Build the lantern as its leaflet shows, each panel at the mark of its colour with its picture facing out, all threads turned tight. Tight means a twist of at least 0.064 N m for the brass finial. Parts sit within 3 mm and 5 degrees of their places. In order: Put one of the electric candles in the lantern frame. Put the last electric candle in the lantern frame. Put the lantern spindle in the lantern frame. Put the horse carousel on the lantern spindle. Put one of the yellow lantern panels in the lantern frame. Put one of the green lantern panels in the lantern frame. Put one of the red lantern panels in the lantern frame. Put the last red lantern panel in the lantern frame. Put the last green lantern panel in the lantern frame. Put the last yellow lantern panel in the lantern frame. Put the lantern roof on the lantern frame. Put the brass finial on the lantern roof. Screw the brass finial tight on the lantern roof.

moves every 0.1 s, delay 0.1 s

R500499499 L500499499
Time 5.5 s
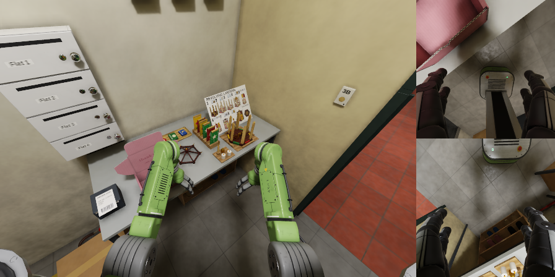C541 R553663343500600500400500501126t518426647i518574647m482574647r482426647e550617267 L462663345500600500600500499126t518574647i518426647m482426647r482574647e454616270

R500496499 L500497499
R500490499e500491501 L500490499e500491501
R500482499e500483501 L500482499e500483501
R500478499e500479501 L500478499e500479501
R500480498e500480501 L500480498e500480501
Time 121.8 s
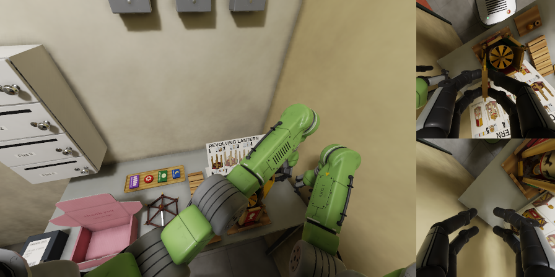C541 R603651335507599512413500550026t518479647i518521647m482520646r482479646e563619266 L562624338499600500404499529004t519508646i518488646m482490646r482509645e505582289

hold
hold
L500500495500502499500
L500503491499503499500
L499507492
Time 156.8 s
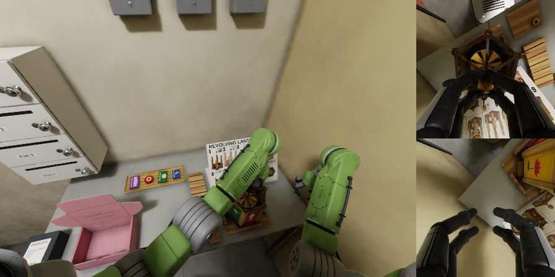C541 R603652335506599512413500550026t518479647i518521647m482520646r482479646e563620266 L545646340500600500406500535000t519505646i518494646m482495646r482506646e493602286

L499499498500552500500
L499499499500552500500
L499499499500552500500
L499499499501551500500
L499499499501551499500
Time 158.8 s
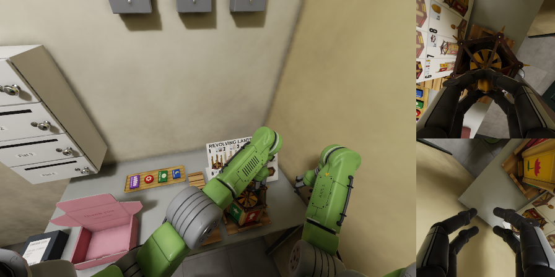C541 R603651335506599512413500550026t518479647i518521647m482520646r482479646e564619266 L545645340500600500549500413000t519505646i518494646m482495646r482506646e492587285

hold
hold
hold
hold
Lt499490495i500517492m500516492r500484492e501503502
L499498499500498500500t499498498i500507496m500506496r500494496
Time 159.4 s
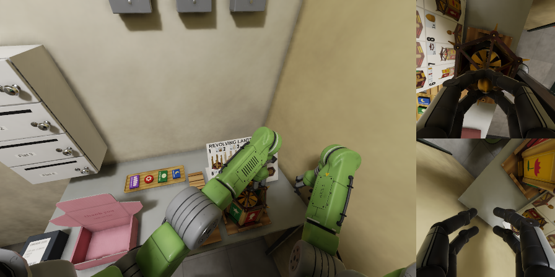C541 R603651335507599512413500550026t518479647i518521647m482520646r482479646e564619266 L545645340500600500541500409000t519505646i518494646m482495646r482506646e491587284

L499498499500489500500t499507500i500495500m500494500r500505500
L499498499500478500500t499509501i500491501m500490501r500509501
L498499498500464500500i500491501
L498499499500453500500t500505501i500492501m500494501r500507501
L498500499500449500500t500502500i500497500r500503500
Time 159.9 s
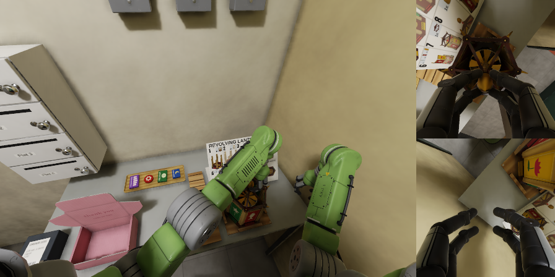C541 R603651335506599512413500550026t518479647i518521647m482520646r482479646e563619266 L545644340500600500575500434012t518514647i518486647m482486647r482514646e491589285

L499499499500448500500m500499500r500501500
L499500499500449500500
L499500499500449500500i500501500
L499499498500448500500r500499500
L499499498500448501500
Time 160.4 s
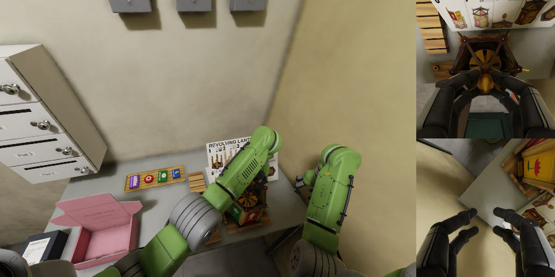C541 R603651335506599512413500550026t518479647i518521647m482520646r482479646e564619266 L545644340501600500596500527015t518515647i518485647m482485647r482516647e492595285

L498500498500448501500
L498499499500448500500
L499499499500449500500
L499499499500449500500
L499499499500448500500
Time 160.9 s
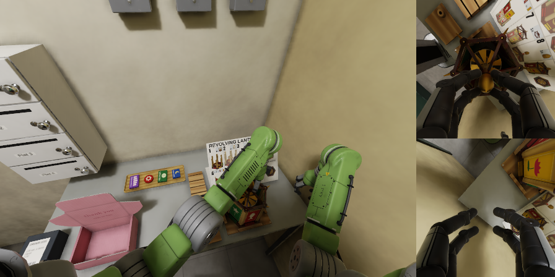C541 R603651335507599512413500550026t518479647i518521647m482520646r482479646e564619266 L545644340500600500531500595014t518515647i518485647m482485647r482515646e493601286

L499499499500448500500
L499500499500449500500e502504501
L498500499500449500500
L498499499500448500500e501501502
L499499499500448500500e500498502
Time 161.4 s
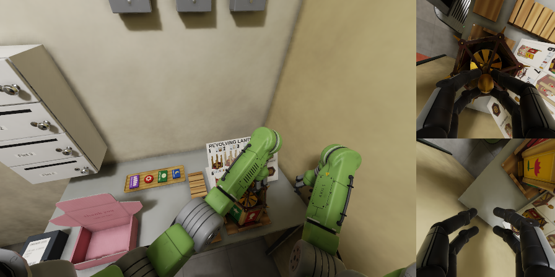C541 R603651335506599512413500550026t518479647i518521647m482520646r482479646e563619266 L545645340500600500437500578014t518515647i518485647m482485647r482515646e494605287

L499499499500449500500
L499499498500449500500e501501501
Re501500501 L499499499500448500500e500497500
L498500498500448500500e500498501
L498499499500448500500e500501501
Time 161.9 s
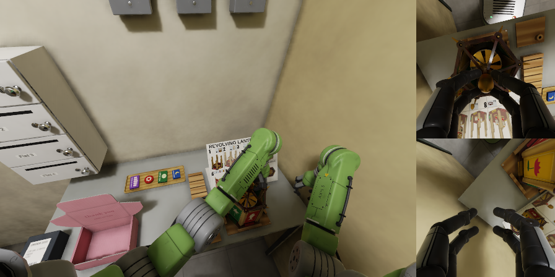C541 R603652335506599512413500550026t518479647i518521647m482520646r482479646e563620266 L545646340500600500400500490014t518515647i518485647m482485647r482515646e494606287

L499498499500449500500e500500502
L499499499500449500500e500500502
L499499499501448500500e500502501
L498499499501448500500
L498499498500450500500
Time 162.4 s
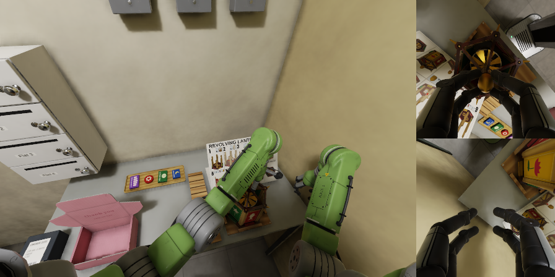C541 R603651335507599512413500550026t518479647i518521647m482520646r482479646e564619266 L545645340500600500454500411014t518515647i518485647m482485647r482515646e494606287

L499499499500459500500
L499499499500471500500
L499499498500485499500
hold
hold
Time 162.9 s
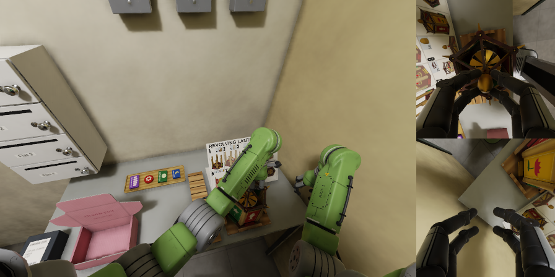C541 R603651335506599512413500550026t518479647i518521647m482520646r482479646e563619266 L545645340500600500508500400014t518515647i518485647m482485647r482515646e494609288

L498499499500500500500
Lt500497500i500503500m500504500r500497500
Lt500495500i500505500m500506500r500495500
Lt500495500i500505500
Lt500495500i500505500m500506500r500495500
Lt500495500i500505500m500506500r500495500
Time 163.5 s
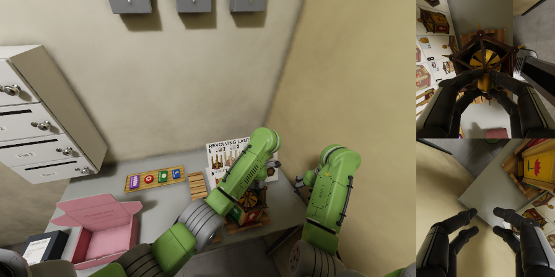C541 R603651335506599512413500550026t518479647i518521647m482520646r482479646e564619266 L545645340500600500508500400006t518511647i518489647m482489647r482511647e494609288

Lt501500500i500505500m500506500r500495500
Lt500497499i500504499m500505498r500496499
Lt500492496i500511494m500512494r500490495
Lt500487494i500518491m500518490r500483491
Lt500487493i500519489m500520489r500481489
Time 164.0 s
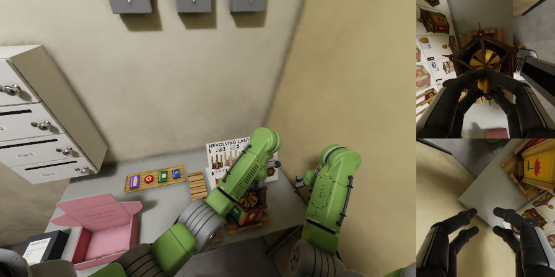C541 R603651335507599512413500550026t518479647i518521647m482520646r482479646e564619266 L545645340500600500508500400000t519507646i518493647m482494647r482507647e494609288

Lr500481490
L499499498i500518490
L499500499501502500500
L499500499500511500500
L498500498500523500500
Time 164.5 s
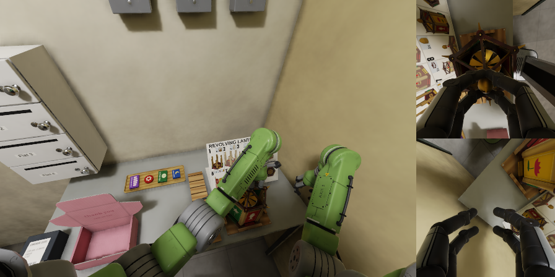C541 R603651335507599512413500550026t518479647i518521647m482520646r482479646e564619266 L545645340500600500507500400000t519506645i518495646m482495646r482506646e494609288

L498500499500536500500t500492497i500512494m500513494r500487494
L499499499500546500500i500513494m500514493
L498499499500551500500t499490495i500515492m500516491r500484492
L498500499500552500500t499489494i500517491m500518490r500482491
L499500499500551500500t499488494i500518490m500519490r500482490
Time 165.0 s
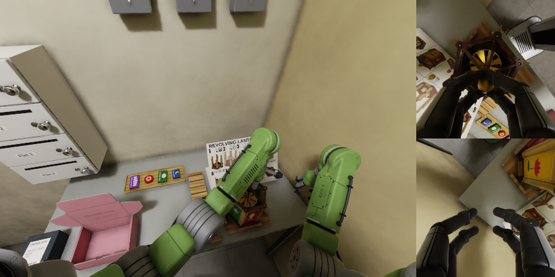C541 R603651335506599512413500550026t518479647i518521647m482520646r482479646e564620266 L545645340500600500440500420000t519506646i518494646m482495646r482506646e494606287

L499499499500552500500
L499499499500552500500
L499499499500552500500
L498499499500551500500
L498499499500551500500
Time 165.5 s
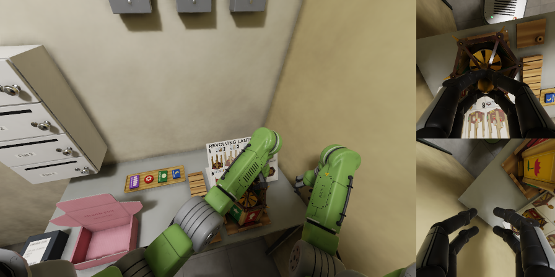C541 R603651335506599512413500550026t518479647i518521647m482520646r482479646e564619266 L545646340500600500400500507000t519505646i518495646m482495646r482506646e493602286

L499499499500552500500
L499500499500552500500
L499500499500551500500
L499499499500551500500
L499499499500552500500
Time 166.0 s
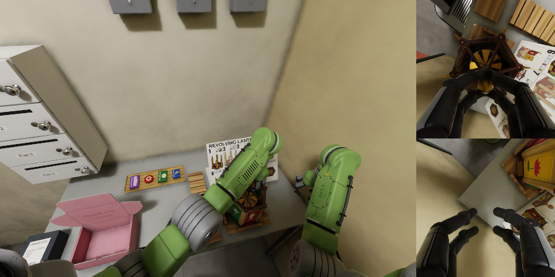C541 R603651335507599512413500550026t518479647i518521647m482520646r482479646e564620266 L545646340499600500450500587000t519505646i518495646m482495646r482506646e493597286

L499499499500552499500
L499500499500552499500e499497500
L499500499500552500500
Re501499501 L499499499500551500500e501501501
L499499499500551500500r500482491
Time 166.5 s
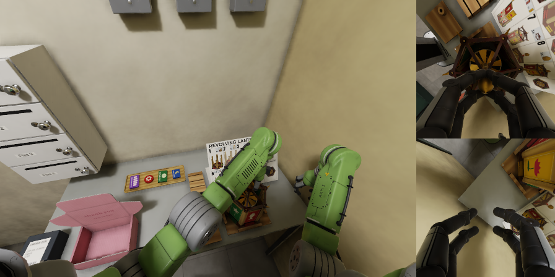C541 R603651335507599512413500550026t518479647i518521647m482520646r482479646e564619266 L545646340500600500546500589000t519505646i518495646m482495646r482506646e492594285

Re500499501 L499500499500552500500e500502500
L499500499500552500500e500503500
L499499499500551500500
L499499499500552499500
L499500498500552499500
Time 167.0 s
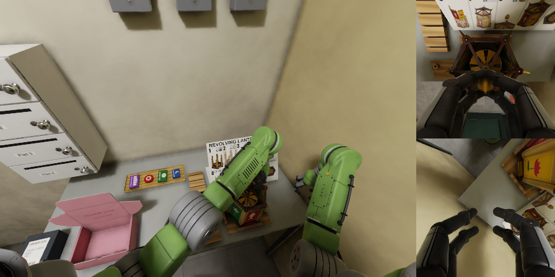C541 R603650335506599512413500550026t518479647i518521647m482520646r482479646e564618266 L545645341499600500599501511000t519505645i518495646m482495646r482506646e492593285

L499500498500552500500
L499499499500552500500
L499499499500550500500
L498500499500540500500
L499500499500529500500
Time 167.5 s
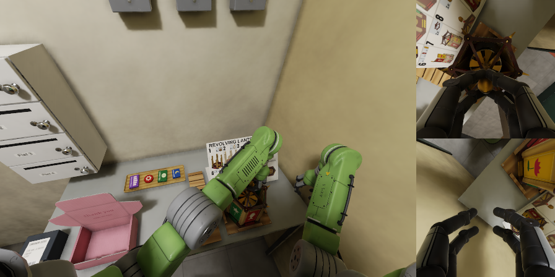C541 R603650335506599512413500550026t518479647i518521647m482520646r482479646e564618266 L545645340500600500564500423000t519505646i518495646m482495646r482506646e492588285

L499499499500516500500
Lt500490496i500515493m500516492r500485493
Lt500492496i500513494m500514493r500487494
Lm500513493
Lt500492496i500513494m500513494r500487494
Lt500496498i500508496m500508496r500492496e500503501
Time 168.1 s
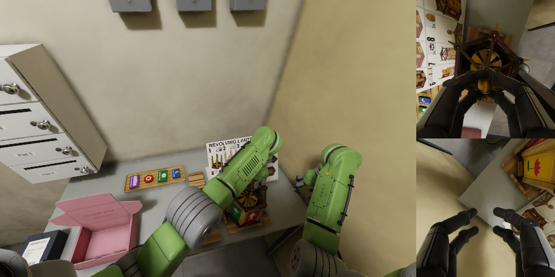C541 R603650335506599512413500550026t518479647i518521647m482520646r482479646e564618266 L545645340500600500541500409000t519506646i518494646m482495646r482506646e492587285

L499499499500498500500t500504500i500498499m500498499r500501499
L499498499500489500500t500509501i500491501m500491501r500508501
L499498499500478500500i500491501m500491501r500508501
L498499498500464499500i500492501m500492501r500507501
L498500498500453500500
